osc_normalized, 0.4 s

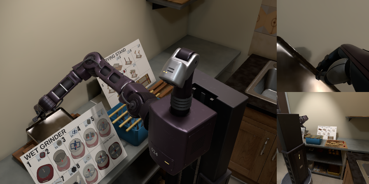R 289 -646 141, -17 -13 -98, 16 -98 11, 0, tips 12 35 104, 20 44 105, 5 45 105, -9 36 47, -19 36 42. Base. Camera 601 449 1079, -51 -62 -60, -77 64 1

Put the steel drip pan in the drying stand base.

[0.000, 0.000, -0.208, 0.004, 0.009, -0.001, 1.00, 0.009, 0.000, 0.000, 0.000, 0.000, 0.000, 0.000, 0.000, 0.000, 0.000, 0.000, 0.000, 0.000, 0.000, 0.000, 0.000, 0.000, 0.000]
